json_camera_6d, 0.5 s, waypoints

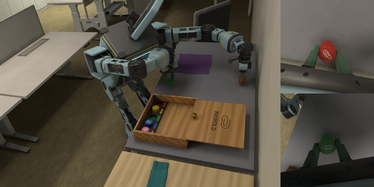R 199 -90 1758, 12 81 57, 90 -34 28, 40. L 658 -101 1675, 13 81 57, 35 -58 74, 40. Base. Camera 1017, -13 -81 -57
{"right": {"position": [0.199, -0.090, 1.758], "rotation": [-0.418, -0.482, 0.770, 0.900, -0.335, 0.278], "gripper": 0.040}, "left": {"position": [0.658, -0.101, 1.675], "rotation": [-0.927, -0.102, 0.360, 0.350, -0.580, 0.736], "gripper": 0.040}, "base": [0.000, 0.000, 0.000]}

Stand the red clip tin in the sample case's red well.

{"right": {"position": [0.145, -0.112, 1.689], "rotation": [-0.417, -0.483, 0.770, 0.900, -0.335, 0.278], "gripper": 0.029}, "left": {"position": [0.594, -0.139, 1.631], "rotation": [-0.957, -0.040, 0.289, 0.257, -0.585, 0.769], "gripper": 0.028}, "base": [0.000, 0.000, 0.000]}
